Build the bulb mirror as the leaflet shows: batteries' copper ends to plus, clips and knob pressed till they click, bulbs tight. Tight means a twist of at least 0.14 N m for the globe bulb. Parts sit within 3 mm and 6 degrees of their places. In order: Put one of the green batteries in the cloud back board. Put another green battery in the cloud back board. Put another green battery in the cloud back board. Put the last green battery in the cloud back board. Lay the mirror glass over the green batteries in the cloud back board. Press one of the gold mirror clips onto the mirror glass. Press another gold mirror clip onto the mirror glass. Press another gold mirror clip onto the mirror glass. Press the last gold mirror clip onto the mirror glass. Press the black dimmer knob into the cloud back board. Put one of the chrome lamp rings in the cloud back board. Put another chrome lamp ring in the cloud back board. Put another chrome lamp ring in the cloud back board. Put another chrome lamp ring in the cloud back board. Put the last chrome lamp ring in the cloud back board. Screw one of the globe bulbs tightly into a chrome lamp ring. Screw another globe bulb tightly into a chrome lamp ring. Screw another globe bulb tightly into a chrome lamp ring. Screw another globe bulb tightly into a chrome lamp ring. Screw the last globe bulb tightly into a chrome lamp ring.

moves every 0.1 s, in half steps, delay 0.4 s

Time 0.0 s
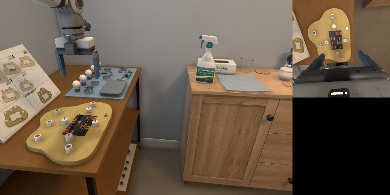C528 R444564411501600500599499488110e417487323

hold
E494501
E479502
E455505
E427508
E399511
E374514
E352516
E335518
E323519
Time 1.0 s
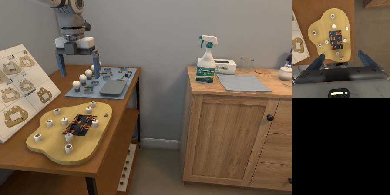C528 R444564411501600500599499488110e417487323

E316520
E315520
E320520
E330519
E345517
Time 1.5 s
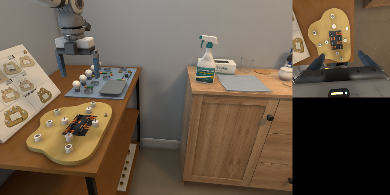C528 R444564411501600500599499488110e417487323

E364515
E388512
E415509
E445506
hold
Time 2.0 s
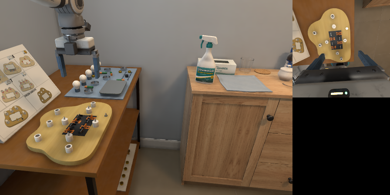C528 R444564411501600500599499488110e417487323

hold
hold
hold
hold
hold
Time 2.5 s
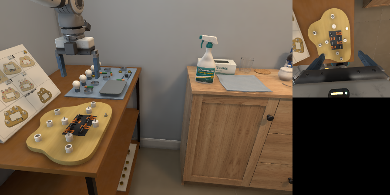C528 R444564411501600500599499488110e417487323

hold
E507500
E523499
E547497
E576495
E604494
E630493
E651491
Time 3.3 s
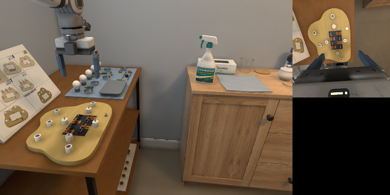C528 R444564411501600500599499488110e417487323

E667490
E677489
E681489
E680490
E672490
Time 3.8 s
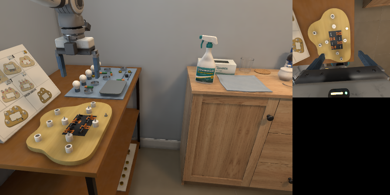C528 R444564411501600500599499488110e417487323

E658491
E639492
E615493
E587495
E557497
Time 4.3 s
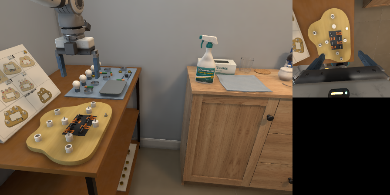C528 R444564411501600500599499488110e417487323

hold
hold
hold
hold
hold
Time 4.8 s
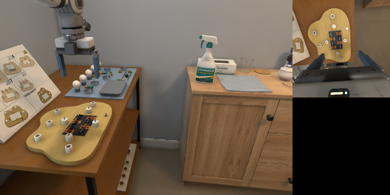C528 R444564411501600500599499488110e417487323

hold
R499500498500500500460
R488500487500500500460
R473500472500500500460
R457500453500500500460
R445500438500500500460
R431500427500500500460
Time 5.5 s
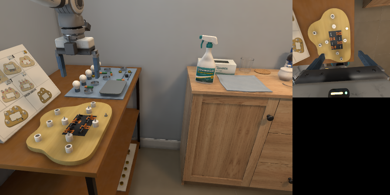C528 R444564411501600500599499488110e416487323

R424498419500500500460
R430498425498500501460
R441500435498500501466
R458502455
R470500469
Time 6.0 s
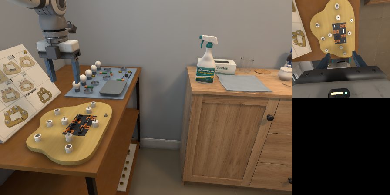C528 R433564399501600500599499488067e412485309

R485500484
hold
R499500498
hold
hold
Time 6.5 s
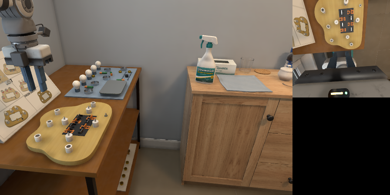C528 R419564384502600500599498488024e410486293

B497500496
B489500483
B478501463
R501498497 B467501442
B459502425
R502500499 B456503412
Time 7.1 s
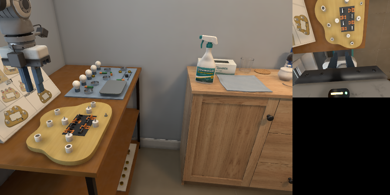C528 R419564383501600500599499488024e410486291

B458502409
B463503416
B472504430
B486503450
B496506473
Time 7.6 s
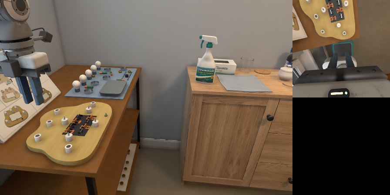C528 R429564362501600500596499473024e407486276

R495500504 B500508478
B501508465
B502508449
R499500498 B503507434
B504508417
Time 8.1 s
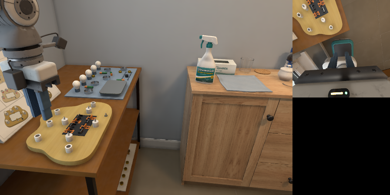C528 R440564348501600499591499459024e405486264

B503508403
R499498499 B503507392
B503507386
B500509387
R494498498 B501507395
